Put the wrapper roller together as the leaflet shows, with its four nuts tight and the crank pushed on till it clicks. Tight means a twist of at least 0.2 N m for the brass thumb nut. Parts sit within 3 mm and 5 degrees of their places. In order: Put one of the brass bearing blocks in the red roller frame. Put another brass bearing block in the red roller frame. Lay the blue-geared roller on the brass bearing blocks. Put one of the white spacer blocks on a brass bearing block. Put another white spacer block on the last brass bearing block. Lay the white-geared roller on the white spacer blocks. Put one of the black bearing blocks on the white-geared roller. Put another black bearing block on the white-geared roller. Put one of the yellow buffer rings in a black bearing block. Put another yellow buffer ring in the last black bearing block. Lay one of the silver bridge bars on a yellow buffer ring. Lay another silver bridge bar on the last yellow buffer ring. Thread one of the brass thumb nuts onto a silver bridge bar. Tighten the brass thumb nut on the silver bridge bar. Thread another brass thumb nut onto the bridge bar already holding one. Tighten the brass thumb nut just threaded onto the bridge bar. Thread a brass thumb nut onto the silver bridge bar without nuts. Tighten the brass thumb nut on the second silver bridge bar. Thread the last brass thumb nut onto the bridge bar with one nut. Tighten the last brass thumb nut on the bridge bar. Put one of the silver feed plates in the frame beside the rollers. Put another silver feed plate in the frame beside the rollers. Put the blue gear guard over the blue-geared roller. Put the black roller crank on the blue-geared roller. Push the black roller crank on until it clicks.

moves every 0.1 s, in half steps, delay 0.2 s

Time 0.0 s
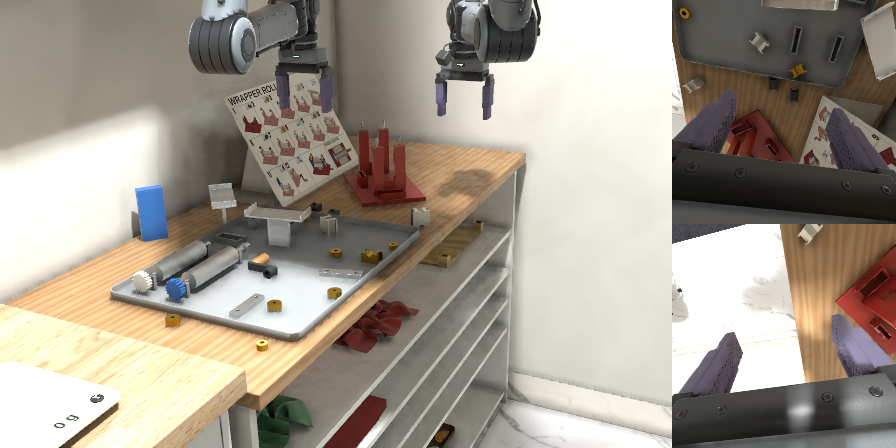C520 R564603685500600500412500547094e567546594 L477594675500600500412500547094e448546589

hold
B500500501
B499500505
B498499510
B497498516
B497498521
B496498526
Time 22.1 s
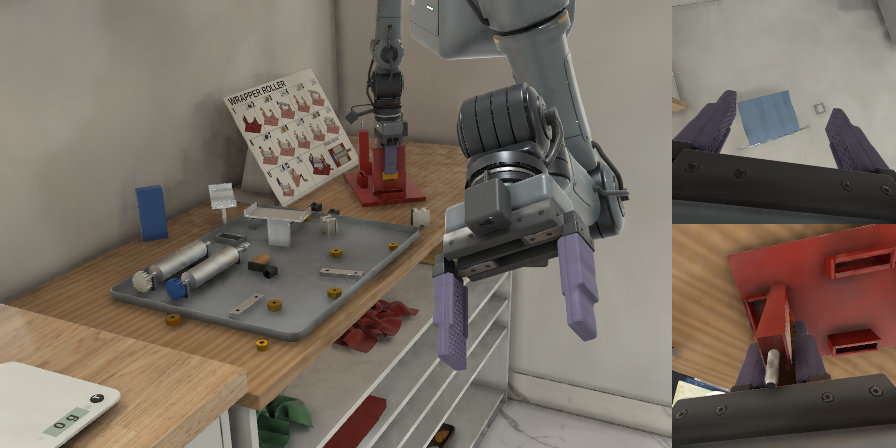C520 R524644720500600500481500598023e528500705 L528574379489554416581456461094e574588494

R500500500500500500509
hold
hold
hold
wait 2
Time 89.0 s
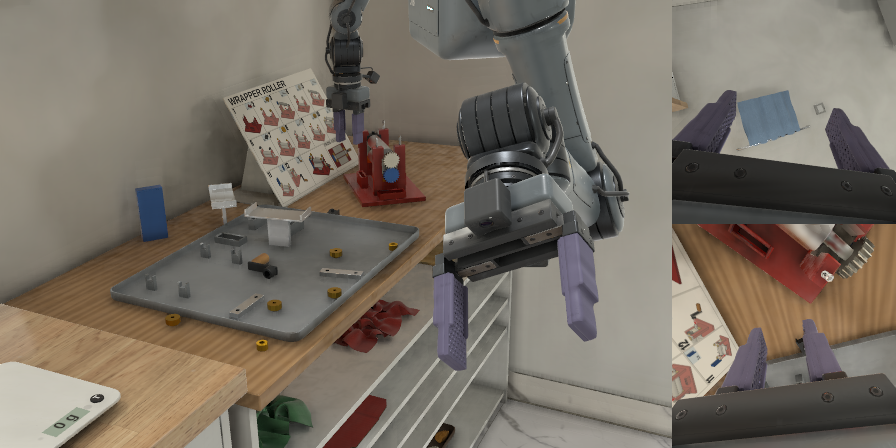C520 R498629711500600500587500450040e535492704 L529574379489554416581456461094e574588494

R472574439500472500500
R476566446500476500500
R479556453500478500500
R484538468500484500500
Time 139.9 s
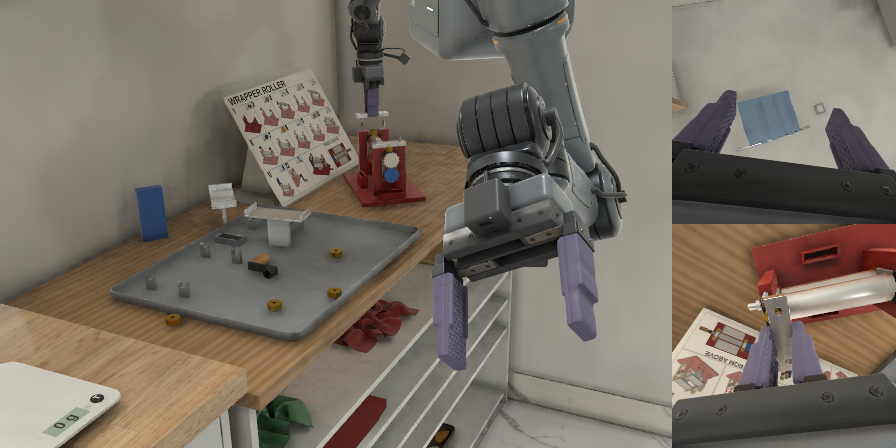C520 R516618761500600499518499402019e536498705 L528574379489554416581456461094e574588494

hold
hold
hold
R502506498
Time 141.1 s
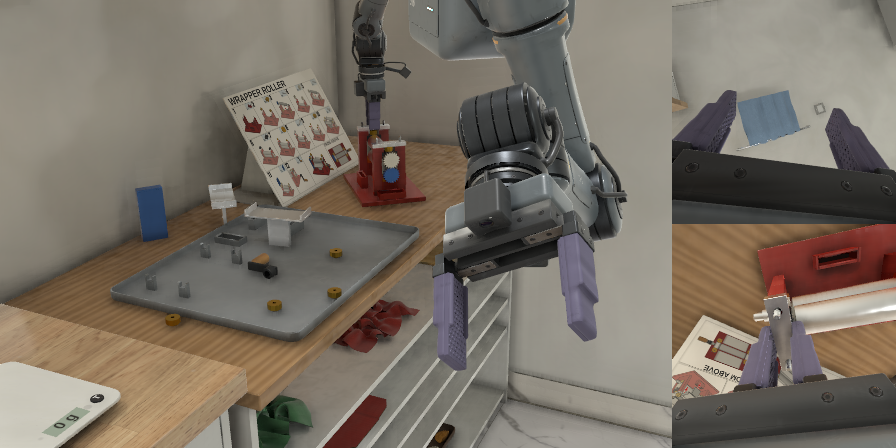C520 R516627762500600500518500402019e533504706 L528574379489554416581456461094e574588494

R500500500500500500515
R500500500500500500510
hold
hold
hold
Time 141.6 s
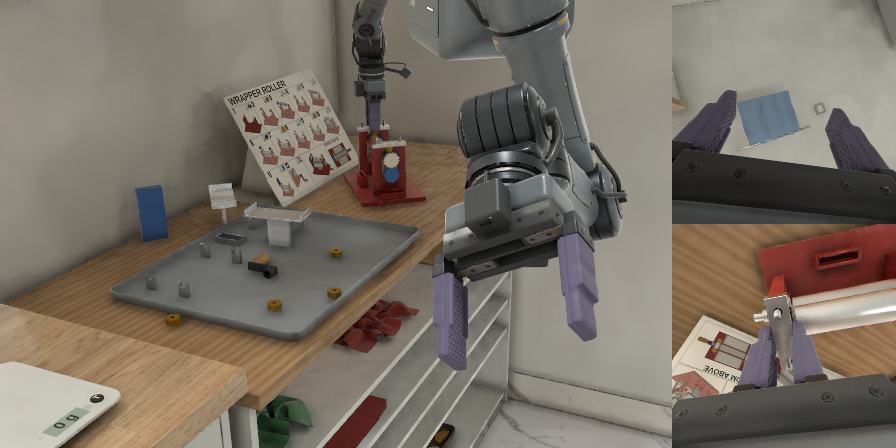C520 R516627762500600500518500402034e533504706 L528574379489554416581456461094e574588494

hold
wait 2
R500488500
R500474498
R500462492500498500500
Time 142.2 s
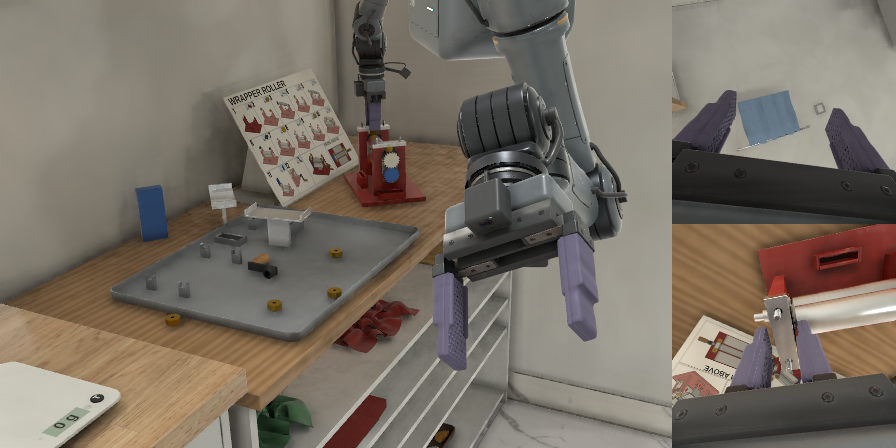C520 R516627762500600500518500402029e533504706 L528574379489554416581456461094e574588494

R496458481500496500500
R488470461500490500500
R482486437498486500513
R477498416498482500500e528470493
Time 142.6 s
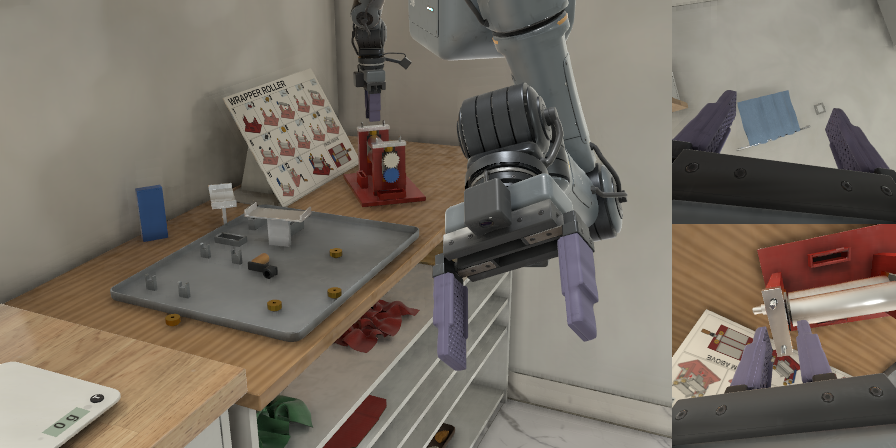C520 R515618757500600500522500403029e538495705 L529574379489554416581456461094e574588494

R473500403500478500500
R472500398500476500500
R472500398498476500500
R472502396498476500500
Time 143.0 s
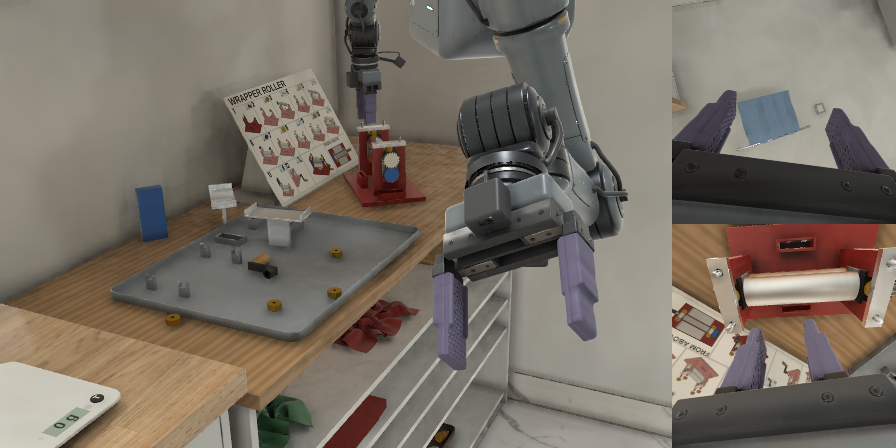C520 R510618740500600500535500406042e544489703 L529574379489554416581456461094e574588494

R472506396500476500500
R472512396500476500500
R472514398498478500500
R472518398498478500500
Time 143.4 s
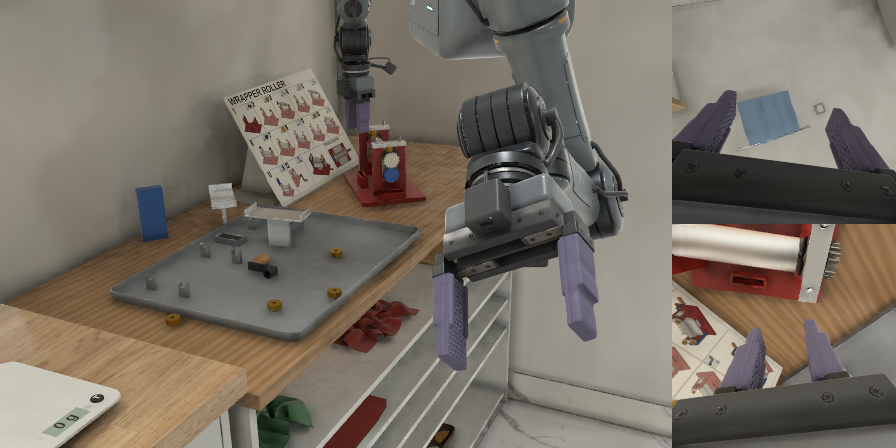C520 R503619714500600501554500416042e543487703 L529574379489554416581456461094e574588494

R472520398500476500500
R472520398500476500500
R472518398498478500500
R474518399498478500500
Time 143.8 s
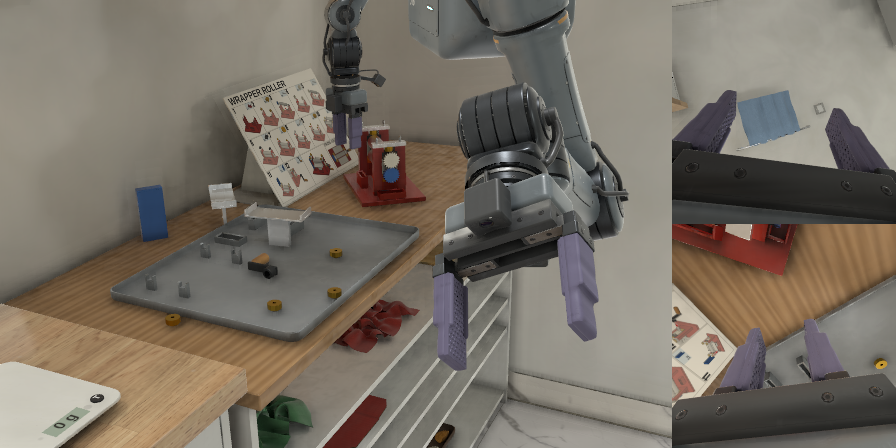C520 R498623694500600500567500426042e538492704 L529574379489554416581456461094e574588494

R474518399500476500500
R472520398500476500500
R472520398500478500500
R472520400500478500500
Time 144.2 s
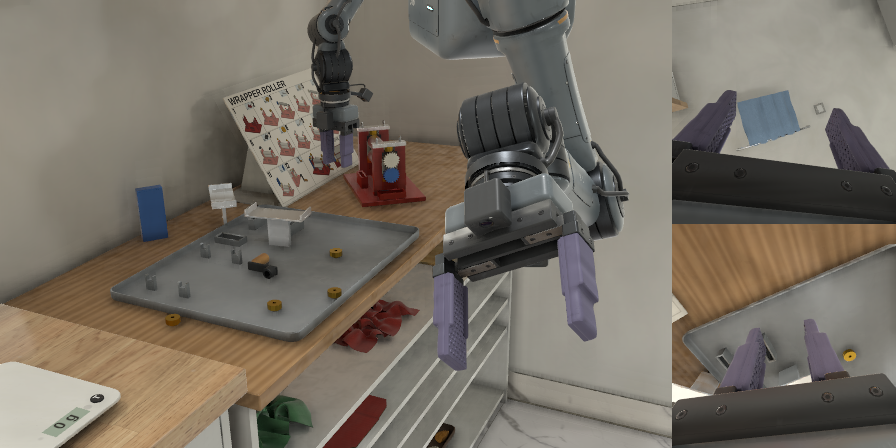C520 R492627671500600500579500439042e528504705 L529574379489554416581456461094e574588494

R472518398500476500500
R472518398500476500500
R472520398500478500500e421578465
R473520401500478500500e419576455
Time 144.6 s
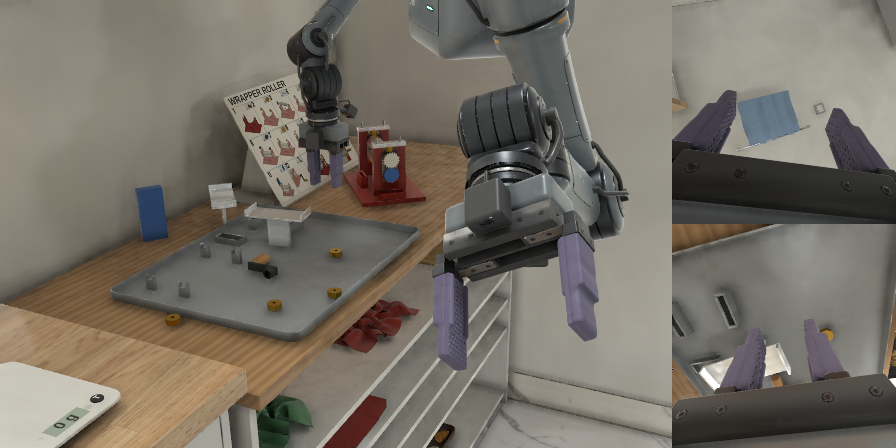C520 R485631648500600500589500454042e514522702 L529574379489554416581456461094e574588494

R472520400500476500500
R474524399500476500500
R472524398500478500500
R473524401500478500500
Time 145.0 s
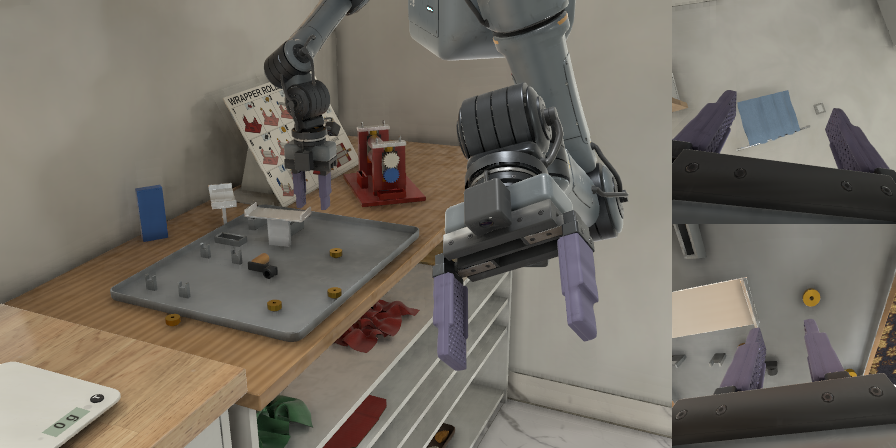C520 R478636623500600500596500473042e496539690 L529574379489554416581456461094e574588494

R473526401500478500500
R473526401500476500500e437542409
R473526401500476500500e432522404
R472526400500478502500e439518402
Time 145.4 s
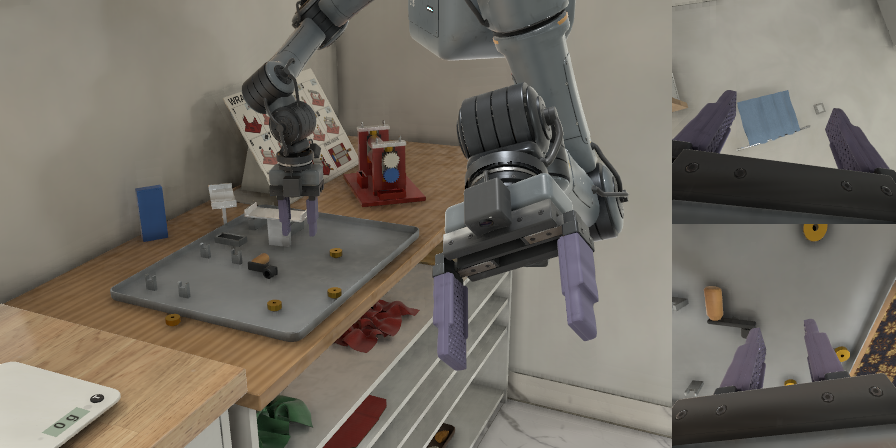C520 R473641604501600500599499487042e482551671 L529574379489554416581456461094e574588494

R473524403500478502500
R478522410500480500500
R479520422500482500500
R485514444500486500500
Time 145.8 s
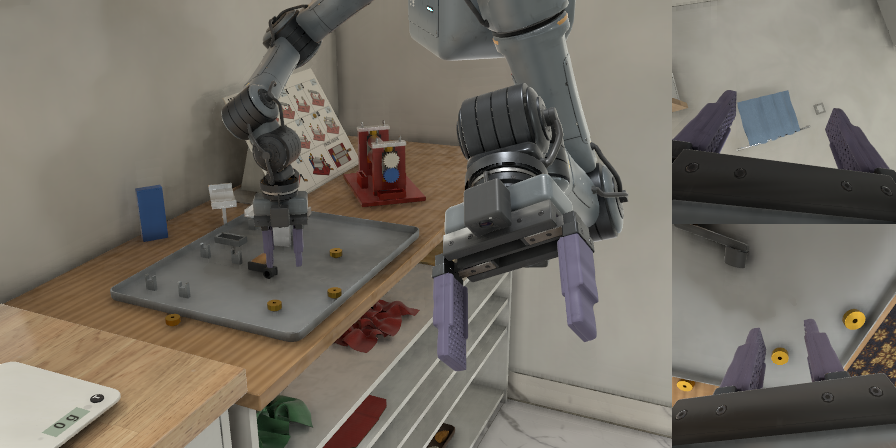C520 R467648579500600500600500507042e471556649 L529574379489554416581456461094e574588494

R490508467500492500500
R495504487
hold
hold
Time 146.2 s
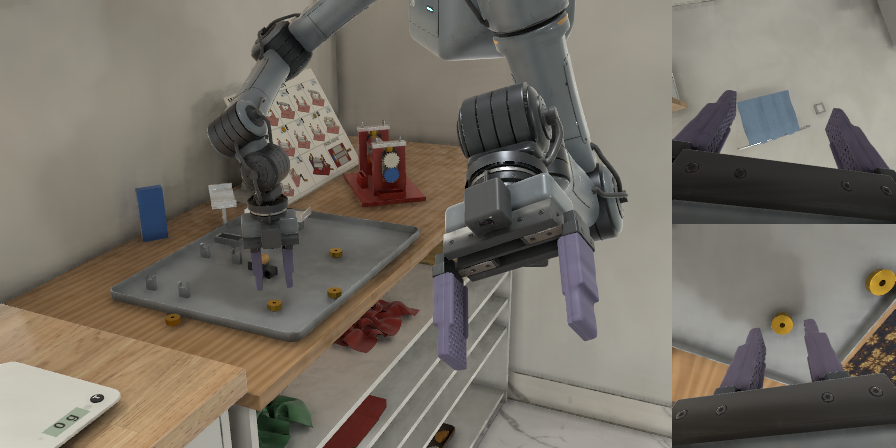C520 R464650571500600500599500514042e469557640 L529574379489554416581456461094e574588494

R502508500
R502520500
R500532498
R498538498500500502500
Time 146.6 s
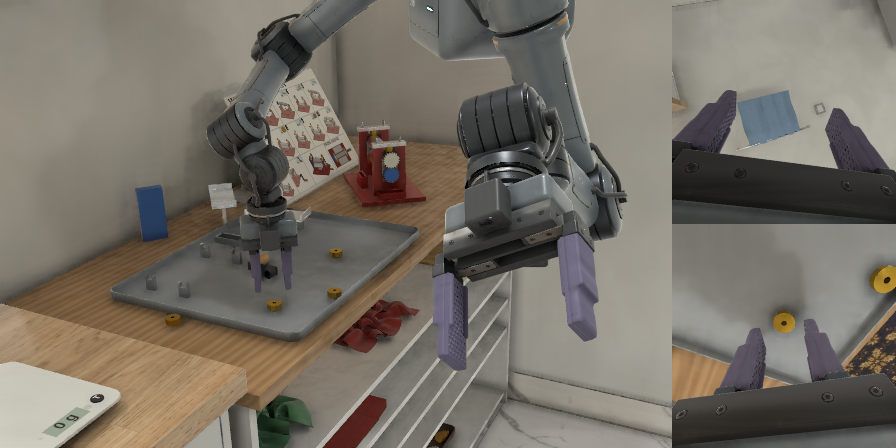C520 R464652571500600500599500514042e469558640 L528574379489554416581456461094e574588494

R500534500
R502524502
R500512502
hold
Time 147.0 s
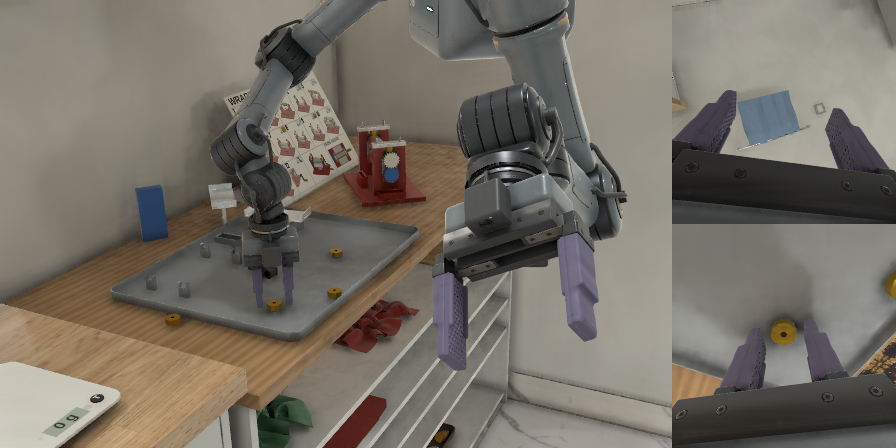C520 R464659571500600500599500514042e471561639 L529574379489554416581456461094e574588494

hold
R500500500500500500460
R500500500500500500460
R500500500500500500460
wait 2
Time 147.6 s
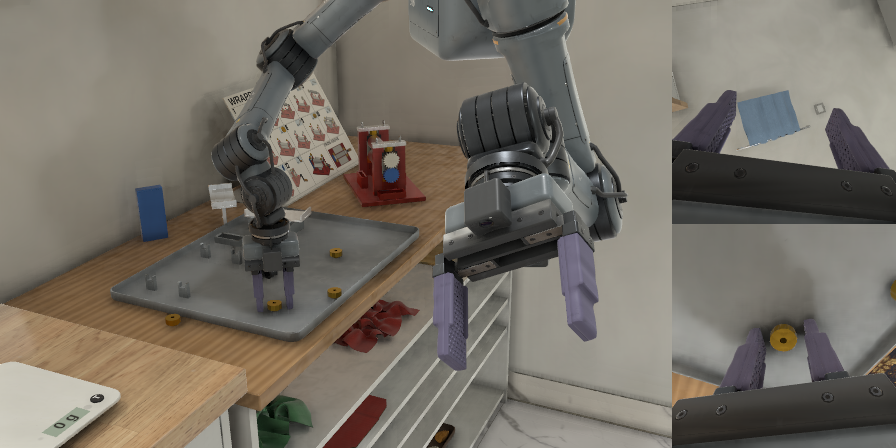C520 R464660571500600500599500514042e471561639 L528574379489554416581456461094e574588494

R500500500500500500467
hold
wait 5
R500486500
R500472500
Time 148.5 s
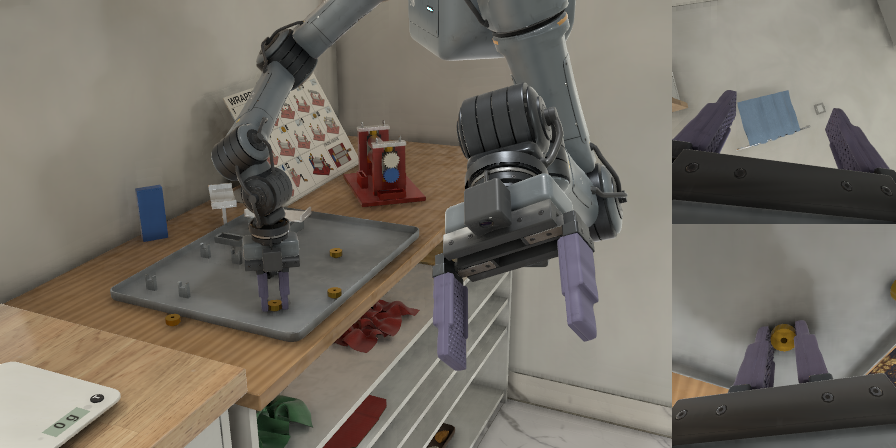C520 R464660571500600500599500514025e471561639 L528574379489554416581456461094e574588494

R500456502
R504446511500496500500
R513454527500490500500e492474531
R521468547500484498500e489462543
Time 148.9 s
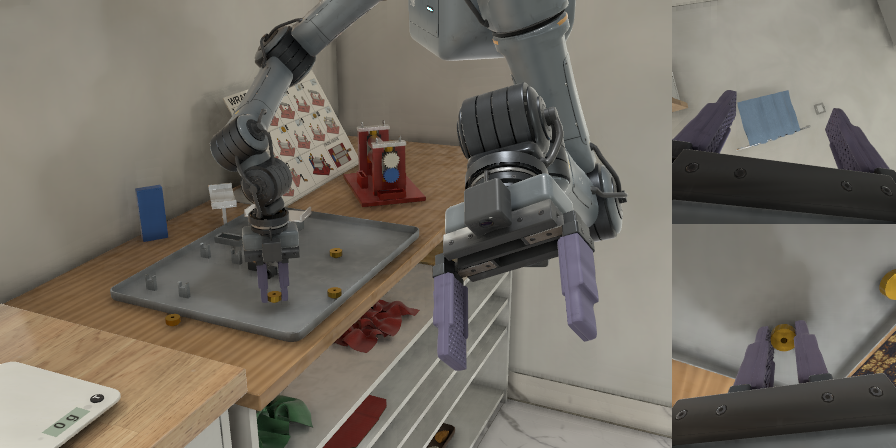C520 R464652571499600500599501514025e470558642 L528574379489554416581456461094e573588494

R531476570500476498500e495456562
R537480587500470500500e512460582
R542480594500468500500
R544480595500468498500
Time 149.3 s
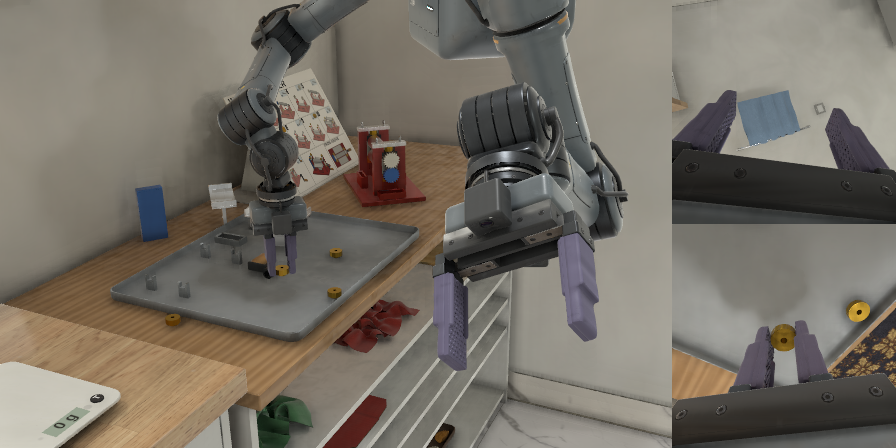C520 R471644586499600500595501532025e470549656 L528574379489554416581456461094e574588494

R541480596500468500500
R541480596500466500500
R543480597500466500500
R542480594500468500500
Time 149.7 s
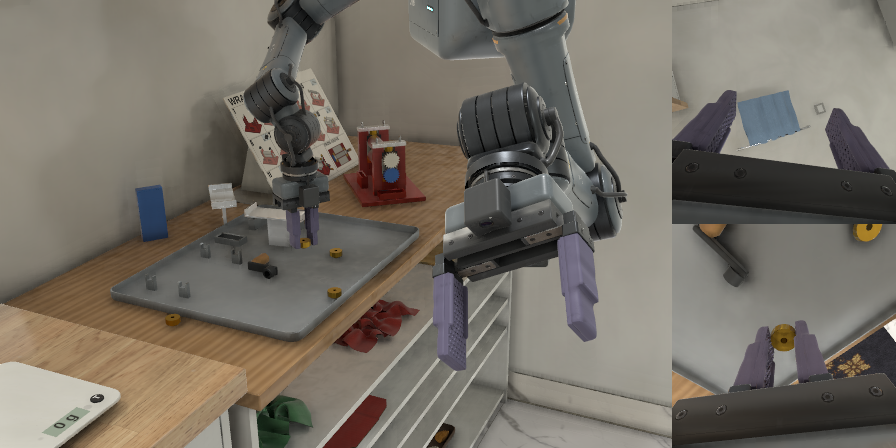C520 R480640608500600500583501555025e480541677 L528574379489554416581456461094e573588494

R543482597500466498500
R543482597500466500500
R543480597500466500500
R543480597500466500500
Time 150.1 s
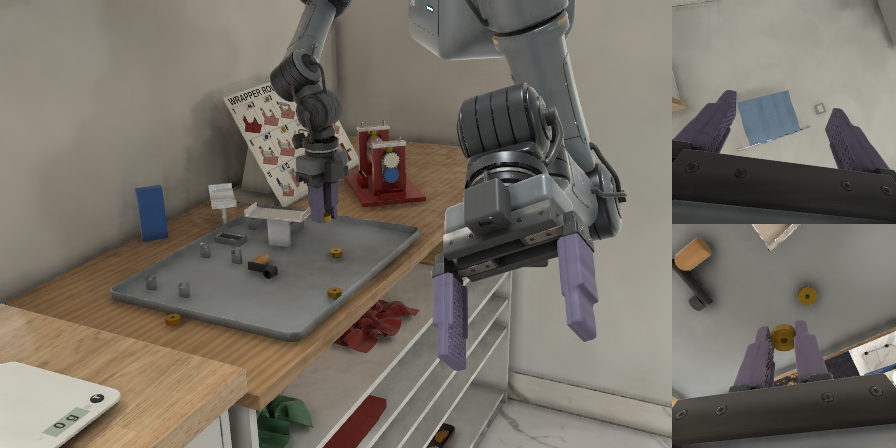C520 R490635629500600500567500574025e499529695 L528574379489554416581456461094e573588494

R541480596500468500500
R542480594500466500500
R541480596500466500500
R543480597500466500500
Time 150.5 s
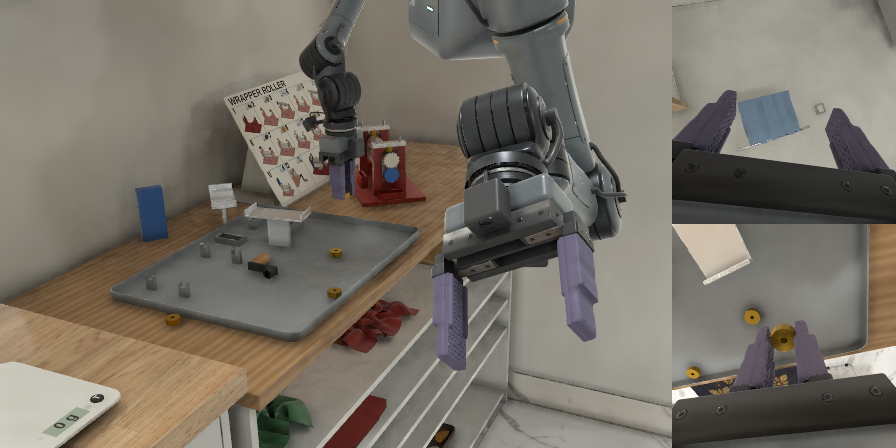C520 R499631651500600500546500589025e523513705 L528574379489554416581456461094e573588494

R543480597500466500500
R541480596500466500500e579434492
R541480596500466502500e577442485
R541480596500466502500
